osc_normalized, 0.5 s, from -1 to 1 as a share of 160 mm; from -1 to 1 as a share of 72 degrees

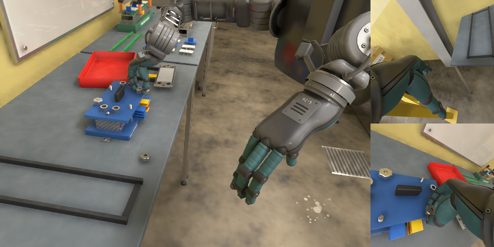R 447 -366 89, 0 0 -100, 21 -98 0, 26, tips 15 25 124, 24 66 125, 6 67 125, -10 40 66. L 497 235 230, 0 0 -100, -100 0 0, 96, tips 15 12 123, 21 -106 124, 4 -106 125, -12 -107 122. Base. Camera 792 433 533, -46 -69 -56, -85 53 5

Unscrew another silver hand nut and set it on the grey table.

[-0.002, -0.001, 0.002, -0.002, -0.003, -0.020, 0.83, 0.013, 0.091, -0.023, -0.010, -0.052, -0.016, -0.005, -0.040, -0.016, 0.000, 0.002, -0.018, 0.000, 0.000, 0.000, 0.000, 0.000, 0.000, -1.00, 0.000, 0.000, 0.000, 0.000, 0.000, 0.000, 0.000, 0.000, 0.000, 0.000, 0.000, 0.000, 0.000, 0.000, 0.000]
